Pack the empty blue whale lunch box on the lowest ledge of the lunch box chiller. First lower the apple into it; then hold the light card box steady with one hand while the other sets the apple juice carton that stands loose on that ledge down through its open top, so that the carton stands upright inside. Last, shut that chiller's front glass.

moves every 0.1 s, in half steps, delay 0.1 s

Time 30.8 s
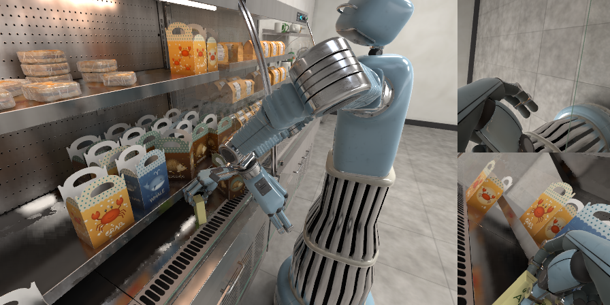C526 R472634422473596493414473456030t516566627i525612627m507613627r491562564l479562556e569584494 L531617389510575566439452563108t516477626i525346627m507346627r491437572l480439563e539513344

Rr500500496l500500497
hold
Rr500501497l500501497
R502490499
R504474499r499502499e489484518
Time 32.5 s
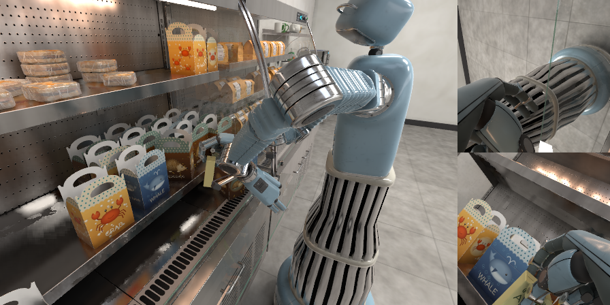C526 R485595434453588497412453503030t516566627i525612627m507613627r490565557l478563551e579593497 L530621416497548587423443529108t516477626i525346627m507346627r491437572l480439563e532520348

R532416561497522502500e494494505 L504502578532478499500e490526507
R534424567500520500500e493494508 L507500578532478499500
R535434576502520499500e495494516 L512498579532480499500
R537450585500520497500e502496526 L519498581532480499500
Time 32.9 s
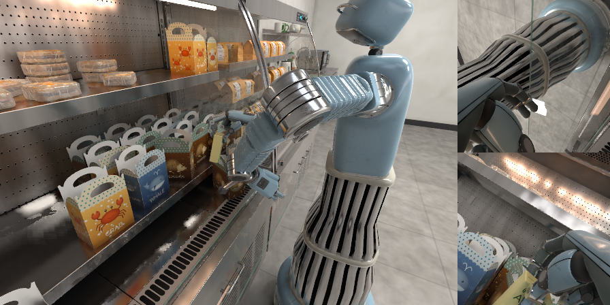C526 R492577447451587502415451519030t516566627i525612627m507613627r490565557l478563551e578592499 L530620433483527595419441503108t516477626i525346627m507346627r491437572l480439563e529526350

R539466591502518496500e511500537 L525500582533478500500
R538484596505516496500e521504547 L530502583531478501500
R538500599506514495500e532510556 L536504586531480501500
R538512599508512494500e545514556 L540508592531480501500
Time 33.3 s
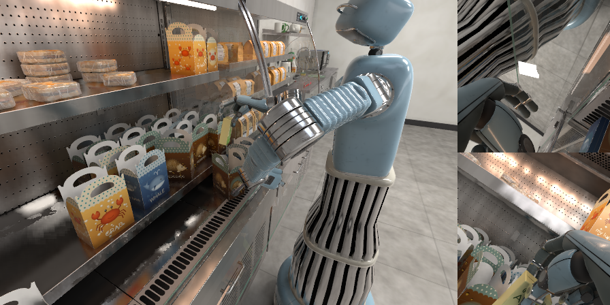C526 R501569466453588509417453529030t516566627i525612627m507613627r490565557l478563551e580592507 L534620451468505595421444476108t516477626i525346627m507346627r491437572l480439563e529539351

R537522598510510493500e557520552 L539512594530478500500
R534528597511508494500 L530516593529476498500
R530532593511508494500 L520518588528474497500
R526534583511508494500 L506520584526472495500
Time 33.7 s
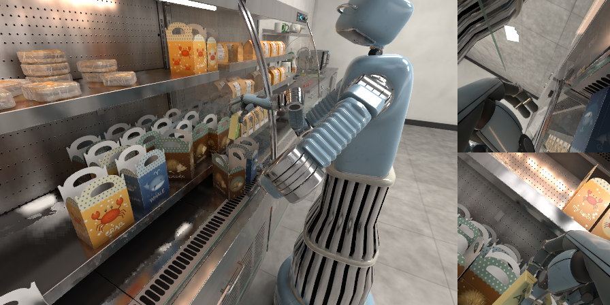C526 R509574488458589517417455532030t516566627i525612627m507613627r490565557l478563551e593595519 L541621471454485587426452452108t516477626i525346627m507346627r491437572l480439563e535565353

R520532565509504496500 L497520568522474493500
R512526546508502497500e544496537 L493518550515480493500
R507518525506502498500 L493512530509488496500
R502508509 L497504512504494499500
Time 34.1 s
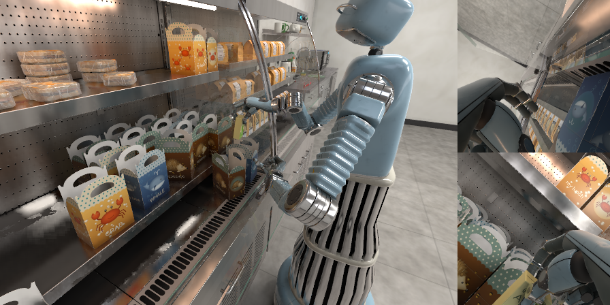C526 R513580503462589525416455532030t516566627i525612627m507613627r490565557l478563551e605596529 L540625486438474574434465433108t516477626i525346627m507346627r491437572l480439563e550588360

hold
L500498500
hold
L496502505
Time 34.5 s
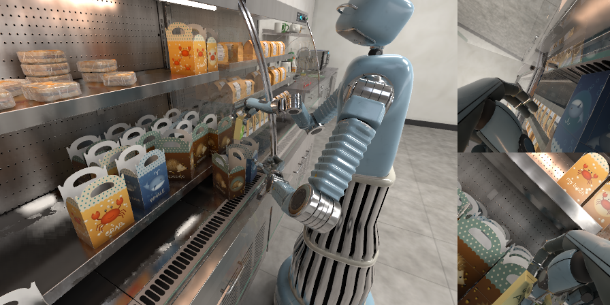C526 R513582504462589526416455531030t516566627i525612627m507613627r490565557l478563551e606596530 L539626487436473572436466431108t516477626i525346627m507346627r491437572l480439563e552591361

L491506514
L482512526
L477518535
L474518538
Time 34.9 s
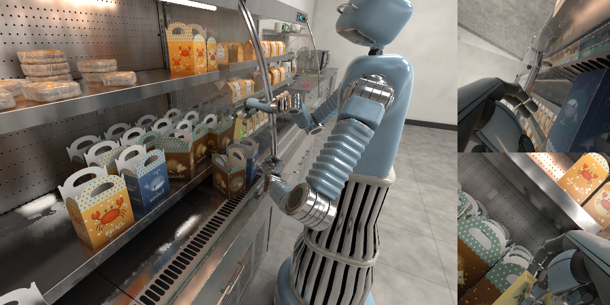C526 R513582504462589526416455531030t516566627i525612627m507613627r490565557l478563551e606596530 L537627490436473572436466431108t516477626i525346627m507346627r491437572l480439563e550592365

L473516533
L473516528
L476514521
L477512515
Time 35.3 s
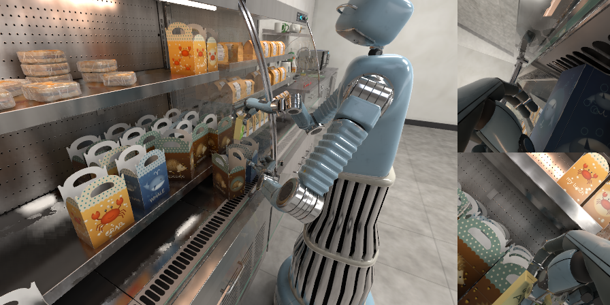C526 R513582504462589526416455532030t516566627i525612627m507613627r490565557l478563551e606596530 L531631498436473572436467431108t516477626i525346627m507346627r491437572l480439563e546594373

L478512514
L484508509
L494502505
hold
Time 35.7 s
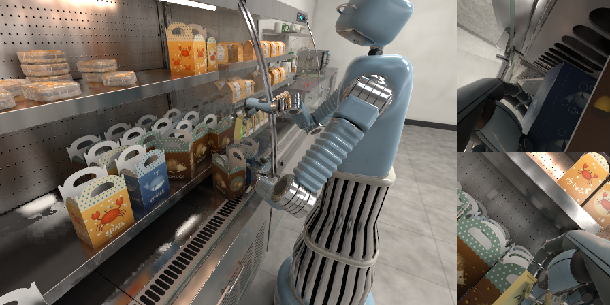C526 R513582504462589526416455532030t516566627i525612627m507613627r490565557l478563551e606596530 L526634501436473572436466431108t516477626i525346627m507346627r491437572l480439563e544594378

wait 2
Lt500492501i500512500m500512500
Lt500490502
Lt500490500i500506500m500500501
Rt502506500i500495500m499495499 Lt500497502i500496501m500495501r500500498l500500499
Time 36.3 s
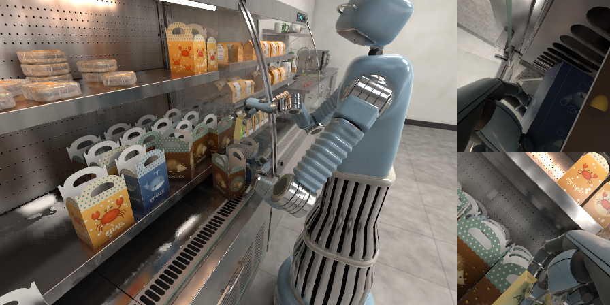C526 R513582504462589526416455531030t516566627i525612627m507613627r490565557l478563551e606596530 L526634501436473572436466431101t516472627i525353627m507355627r491437572l480439563e544594378

Lt500501500i500498502m500496500r500501496l500500496
Ll501500496
Lt500497499i500507501m500505500r500500496l501500496
Li500506500r500500496l501500497
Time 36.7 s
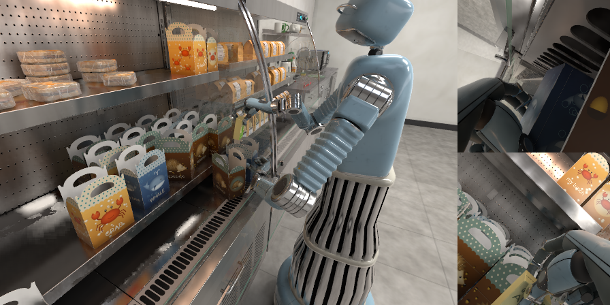C526 R513582504462589526416455531029t518566627i526612628m506612627r490565557l478563551e606596530 L526634501436473572436467431105t517472628i525350628m507351628r491437569l479439559e544594378

Lr499500496l501500497
Lt499496500m500502500r499500496l500500497
Lr499500496l500500497
R500508500t499506499 Ll500499497
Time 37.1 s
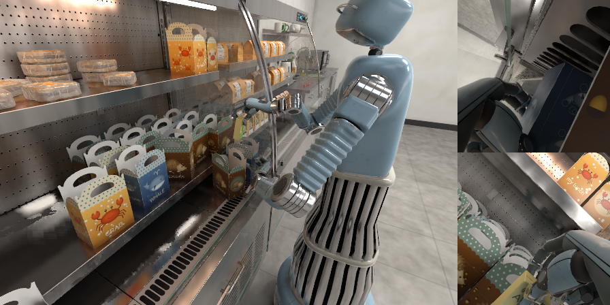C526 R513582504462589526416455531029t518566627i526612628m506612627r490565557l478563551e606596530 L526634501436473572436467431100t517471627i525353627m507356628r491438564l480439556e544594378

R498522501 Lr500499497
R498540504501502502500
R495556504502504503500
R495564504502504503500e532514493 Lr499498499
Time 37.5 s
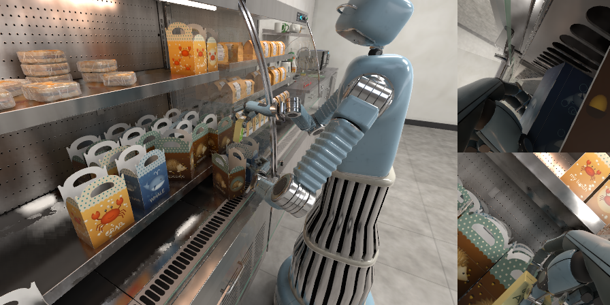C526 R513587505462589527417455532029t517566627i526612628m506612627r490565557l478563551e610597530 L526634501436473572436467431099t516470627i525353627m507356628r491437561l479438553e544594378

R497568502501504502500e531512494
R498568504e528512491
R498566501e528512491
R500566500498500501500e526510491
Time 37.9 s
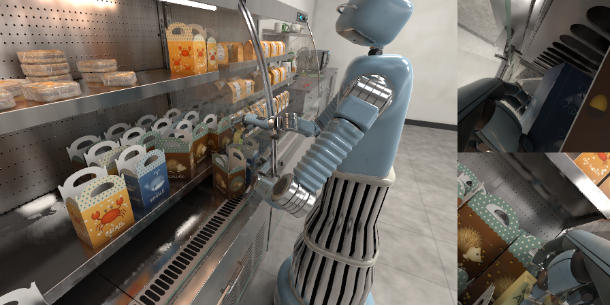C526 R512601506462588529418453534029t516566627i526612628m506612627r490565557l478563551e616600528 L526634501436473572436467431099t516470627i525353627m507356628r490436560l479438553e544594378

R500562500e521508491
R500560497e517508489
R499554496e513508487
R499550496498500501500e509508486
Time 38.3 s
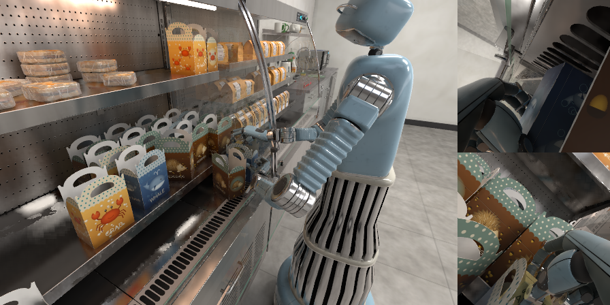C526 R511616506461588528418453534029t516566627i526612628m506612627r490565557l478563551e621602525 L526634501436473572436467431099t516470627i525353627m507356628r490436560l479438553e544594378

R502546499498504501500e506508485
R503540500498508501500
R502536503497510500500
R502534506498514497500
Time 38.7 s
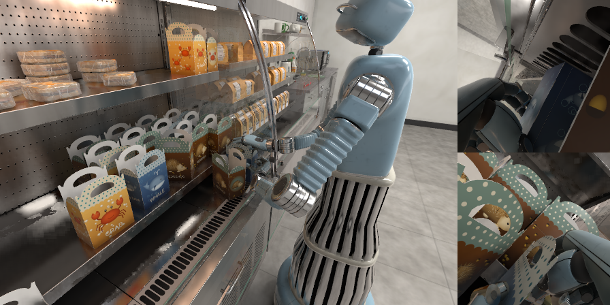C526 R512626505461588529420452537029t516566627i526612628m506612627r490565557l478563551e623604522 L526634501436473572436467431099t516470627i525353627m507356628r490436560l479438553e544594378

R502528506496518495500
R502518503496514495500
R501506502499506498500
R500500500500502500500
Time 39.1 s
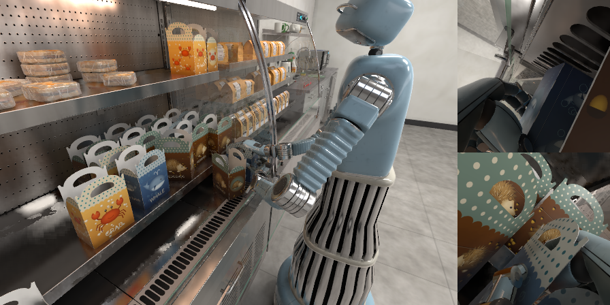C526 R512633506467589530423456546029t516566627i526612628m506612627r490565557l478563551e622607516 L526634501436473572436467431099t516470627i525353627m507356628r490436560l479438553e544594378

hold
hold
Rt500503499i500498499m500498499
Rt501500500i500499500m500499500l500500501
Rt500498500i500502500m500502500l500500501
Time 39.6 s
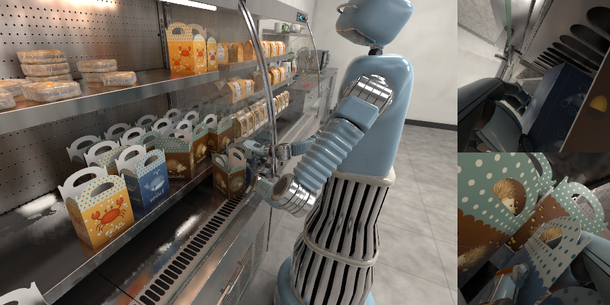C526 R512633507467589531424456547030t516565627i526612627m506612627r490565557l478563551e621607515 L526634501436473572436467431099t516470627i525353627m507356628r490436560l479438553e544594378

Rt500496500i500504500m500504500l501500500
Rt500493501i500507500m500507500r500500502l501500502
Ri500506500m500507500r500501505l502497505
Rt500498500i500502500m500507500r500499505l501499504
Rm501507500r500498509l502499507
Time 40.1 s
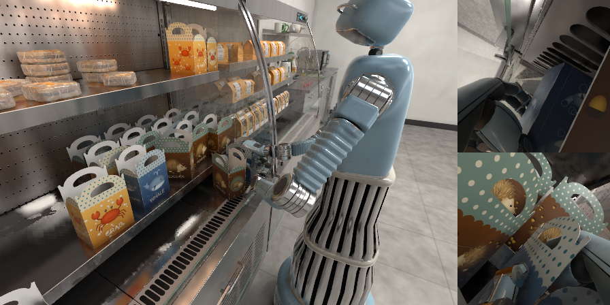C526 R512633506467589531424456547042t517559628i526618628m506616627r490565560l478562554e621607515 L526634501436473572436467431099t516470627i525353627m507356628r490436560l479438553e544594378

Rt499500500m501501500r500498510l501500507
Rt500503500i500497500m500498500r500499506l501499504
Rt500505500i499496500m500496500r500500497l501500497
Rm500498500r500500496l501500496
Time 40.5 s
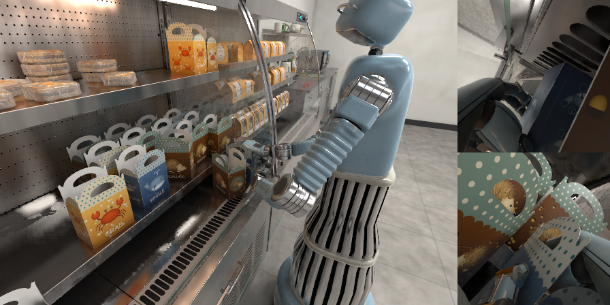C526 R512633506467589531424456547042t516559628i526618628m507617627r490563570l479561562e621607515 L526634501436473572436467431099t516470627i525353627m507356628r490436560l479438553e544594378

R500494500501494502500i500499500r500500496l502500496
R500482497502486503500t500501500i500501500m500501500r500500496l501500497
R501470494504482502500t500498500i500502500m500503500l501500497
R500462493504484502500t500497500i500503500r500501500l500501500
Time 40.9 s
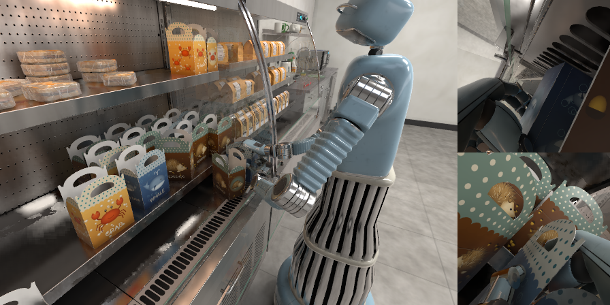C526 R512631506464589530422454543035t516564627i525615628m507614627r491562565l480561557e622606517 L526634501436473572436467431099t516470627i525353627m507356628r490436560l479438553e544594378

R501454494501488502500t500497500m500504500r500500505l500500504e499486531
R502446499500492500500m500505500
R504446502502496499500m500502500
R506452501r500500503l501500502
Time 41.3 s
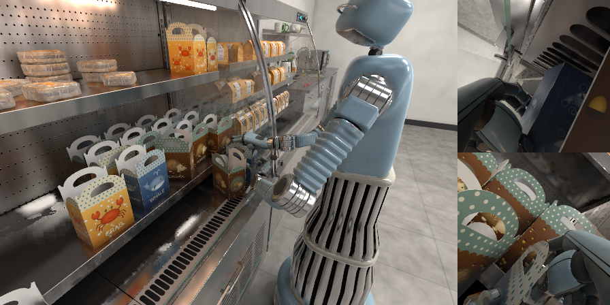C526 R512621505461588528419453535040t516561627i525618628m507618627r491562567l479561559e623603524 L526634501436473572436467431099t516470627i525353627m507356628r490436560l479438553e544594378

R506468501l501500502
R503484500r499501502l501500502
Rr499501502l501500502
hold
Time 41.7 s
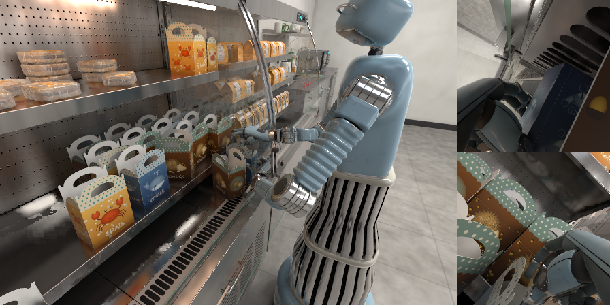C526 R513614505461588528418453534041t516561627i525618628m507619627r491562570l479561561e622603525 L526634501436473572436467431099t516470627i525353627m507356628r490436560l479438553e544594378

hold
R500484500 Lt500499500i500502501
R500466500 Lt499500500i500500501l500500501
R500446500e477490510 Lt500502500i500498500m500498500l500500501
